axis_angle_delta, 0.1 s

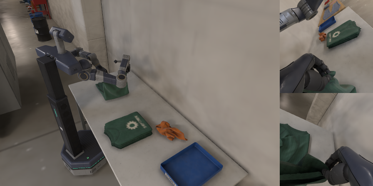R 547 -191 253, -3 -4 -100, 67 74 -5, 0, tips 15 44 122, 17 58 126, 3 56 124, -12 52 121, -27 53 109. L 311 -116 252, 0 -10 -99, -4 99 -10, 0, tips 16 -47 121, 20 -61 126, 4 -57 125, -13 -53 122, -28 -55 109. Base. Camera -623 -1441 1231, 60 54 -59, 66 -75 -1

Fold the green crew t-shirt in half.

right position: -1.1 -2.5 -0.1; rotation: -0.29 0.10 -0.95 1.6; thumb: 0.4 2.7 -1.5; index: 0.3 -2.0 -0.8; middle: 0.1 -0.7 -0.4; ring: 0.0 0.0 0.0; little: 0.0 0.0 0.0
left position: -0.8 -1.9 -0.1; rotation: 0.03 0.04 -1.00 1.5; thumb: 0.3 -2.5 -1.4; index: 0.0 2.1 -0.8; middle: 0.1 0.8 -0.4; ring: 0.0 -0.1 0.0; little: 0.0 0.0 0.0
base: 0.5 1.0 1.3
